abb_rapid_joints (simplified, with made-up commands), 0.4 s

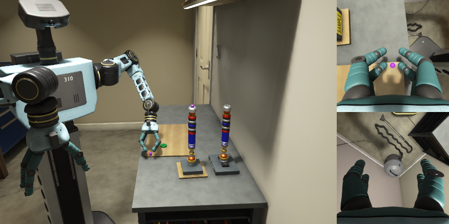R joints 108 35 -96 81 -76 96 136, 530 -173 312, 0 0 -100, 0 100 0, 112, tips 19 -66 131, 19 66 131, -19 66 131, -19 -66 131. L joints 80 131 -133 134 -78 26 -162, 224 335 52, 43 -43 -80, -71 -70 -1, 24, tips 19 20 131, 19 -21 131, -19 -21 131, -19 20 131. Torso joints 695. Base. Camera 1080 -300 658, -70 62 -36, 67 74 -2
T_ROB_R: MoveAbsJ [107.8,35.3,-96.1,81.3,-76.2,96.4,136.0], v10, fine, tool0;
T_ROB_R: g_MoveTo 111.7;
T_ROB_R: Set_thumb [18.6,-65.8,131.2];
T_ROB_R: Set_index [18.6,65.7,131.2];
T_ROB_R: Set_middle [-18.6,65.7,131.2];
T_ROB_R: Set_ring [-18.6,-65.7,131.2];
T_ROB_L: MoveAbsJ [79.8,131.3,-132.8,133.9,-77.6,25.7,-161.8], v10, fine, tool0;
T_ROB_L: g_MoveTo 23.9;
T_ROB_L: Set_thumb [18.6,19.6,131.0];
T_ROB_L: Set_index [18.6,-20.5,130.7];
T_ROB_L: Set_middle [-18.6,-20.7,131.0];
T_ROB_L: Set_ring [-18.6,20.1,131.0];
Set_torso [694.6];
Set_base [0.0,0.0,0.0];

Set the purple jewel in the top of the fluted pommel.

T_ROB_L: MoveAbsJ [81.3,129.6,-135.5,131.7,-76.8,24.6,-163.7], v30, fine, tool0;
T_ROB_L: g_MoveTo 15.6;
T_ROB_L: Set_thumb [18.6,17.4,130.5];
T_ROB_L: Set_index [18.6,-16.8,130.0];
T_ROB_L: Set_middle [-18.6,-16.5,129.9];
T_ROB_L: Set_ring [-18.6,15.9,129.9];
Set_base [-0.1,-0.1,0.0];
